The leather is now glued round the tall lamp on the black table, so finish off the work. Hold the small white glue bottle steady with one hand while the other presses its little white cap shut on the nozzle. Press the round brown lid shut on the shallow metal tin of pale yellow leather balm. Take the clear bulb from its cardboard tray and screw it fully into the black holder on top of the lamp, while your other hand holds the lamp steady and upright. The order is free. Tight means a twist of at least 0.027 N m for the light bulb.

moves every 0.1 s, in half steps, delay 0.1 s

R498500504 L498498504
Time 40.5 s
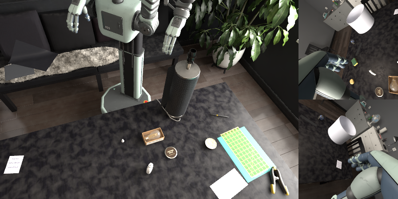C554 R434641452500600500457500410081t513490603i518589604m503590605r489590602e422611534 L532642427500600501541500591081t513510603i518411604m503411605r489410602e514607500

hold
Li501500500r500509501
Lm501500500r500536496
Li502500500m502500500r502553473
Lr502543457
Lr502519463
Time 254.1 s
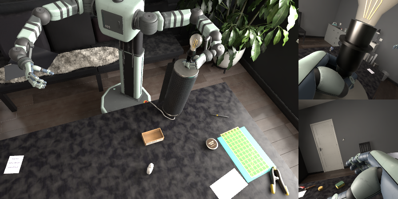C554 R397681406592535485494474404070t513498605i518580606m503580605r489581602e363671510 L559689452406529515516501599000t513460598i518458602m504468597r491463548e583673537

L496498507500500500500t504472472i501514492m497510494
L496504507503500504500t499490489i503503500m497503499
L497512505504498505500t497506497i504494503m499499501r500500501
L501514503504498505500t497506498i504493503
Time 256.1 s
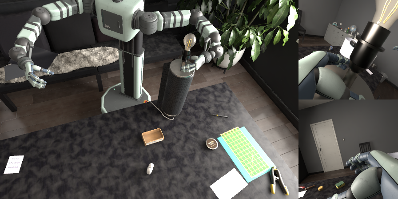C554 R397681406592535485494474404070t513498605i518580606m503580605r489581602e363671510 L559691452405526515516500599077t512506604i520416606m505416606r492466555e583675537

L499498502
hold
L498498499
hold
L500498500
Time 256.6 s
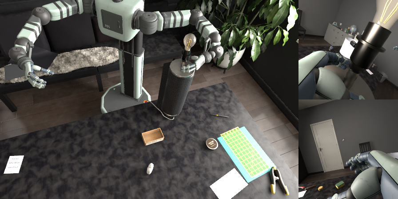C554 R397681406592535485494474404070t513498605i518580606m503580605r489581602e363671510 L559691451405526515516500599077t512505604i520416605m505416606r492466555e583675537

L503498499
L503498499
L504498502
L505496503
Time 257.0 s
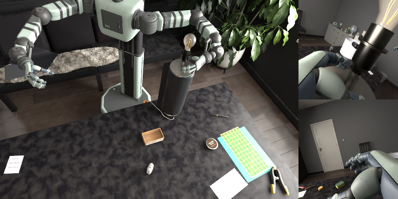C554 R397681406592535485494474404070t513498605i518580606m503580605r489581602e363671510 L559691451405526515516500599077t512505604i520416605m505416606r492466555e583675536

L505496503
L505498503
L504498502
hold
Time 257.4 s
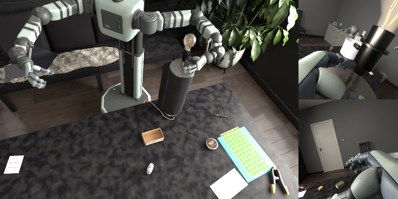C554 R397681406592535485494474404070t513498605i518580606m503580605r489581602e363671510 L561691451405526515516500599077t512505604i520416605m505416606r492466555e583674535

hold
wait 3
L501500503
L502500501
hold
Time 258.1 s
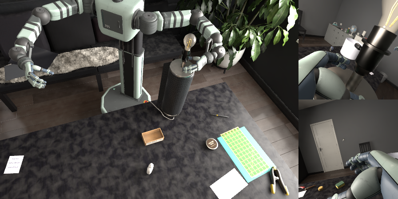C554 R397681406592535485494474404070t513498605i518580606m503580605r489581602e363671510 L561691450405526515516500599077t512505604i520416605m505416606r492466555e583674535

hold
hold
L518496500
L539494498
L560490493
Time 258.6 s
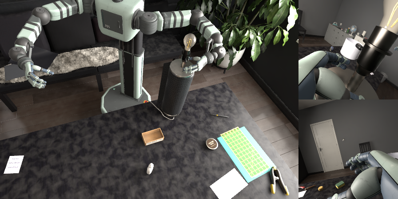C554 R397681406593535485494474404070t513498605i518580606m503580605r489581602e363671510 L563691450405526515516500599077t512505604i520416605m505416606r492466555e584673534

L573486490
L580480489
L581476490
L573474493
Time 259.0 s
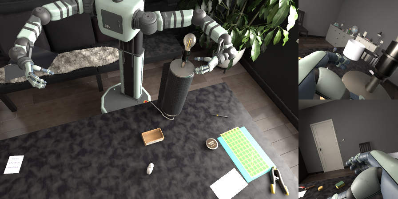C554 R397681406592535485494474404070t513498605i518580606m503580605r489581602e363671510 L580688447405526515515500599077t512505604i520416605m505416606r492466555e585666521

L562474493
L545476496
L530482499
L514490503
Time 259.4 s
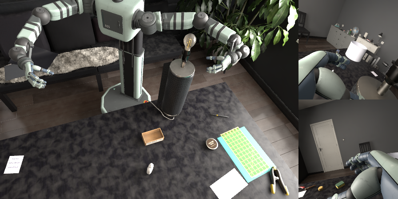C554 R397681406592535485494474404070t513498605i518580606m503580605r489581602e363671510 L591683445405526515516500599077t512505604i520416605m505416606r492466555e584665512

hold
hold
L498498504
hold
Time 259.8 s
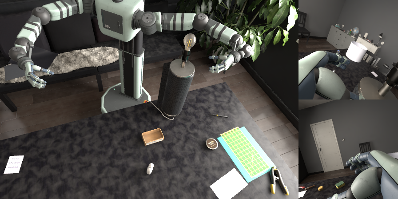C554 R397681406592535485494474404070t513498605i518580606m503580605r489581602e363671510 L593682445405526515516500599077t512505604i520416605m505416606r492466555e584665510

hold
hold
hold
hold
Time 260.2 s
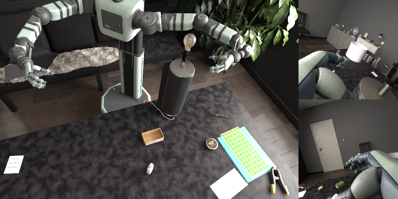C554 R397681406592535485494474404070t513498605i518580606m503580605r489581602e363671510 L593682445405526515515500599077t512505604i520416605m505416606r492466555e584665510

hold
hold
hold
hold
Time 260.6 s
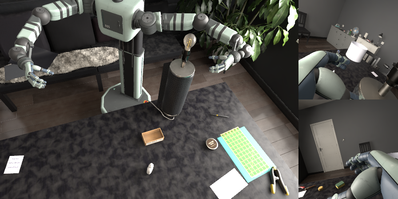C554 R397681406592535485494474404070t513498605i518580606m503580605r489581602e363671510 L593682445405526515515500599077t512505604i520416605m505416606r492466555e584665510

done
